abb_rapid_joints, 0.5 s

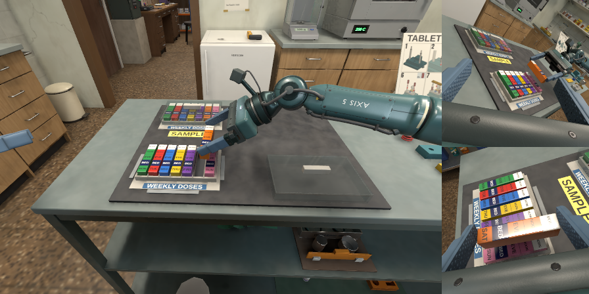R joints 90 44 -91 99 -59 38 -38, 514 -24 898, 18 82 -55, 98 -21 1, 104. L joints 10 34 31 114 -78 76 -17, 450 312 967, 62 -78 -7, -70 -60 39, 110. Torso joints 243. Base. Camera 115 -10 1182, 77 -9 -63, -12 -99 0
T_ROB_R: MoveAbsJ [90.0,43.7,-91.0,98.7,-59.5,38.4,-38.2], vmax, fine, tool0;
T_ROB_R: g_MoveTo 104.0;
T_ROB_L: MoveAbsJ [10.4,34.1,31.0,113.8,-77.6,76.5,-16.7], vmax, fine, tool0;
T_ROB_L: g_MoveTo 110.0;
Set_torso [242.5];
Set_base [0.0,0.0,0.0];

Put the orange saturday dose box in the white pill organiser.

T_ROB_R: MoveAbsJ [86.9,40.9,-91.1,98.7,-60.1,37.5,-40.9], vmax, fine, tool0;
T_ROB_R: g_MoveTo 98.1;
Set_base [-0.2,0.2,0.0];
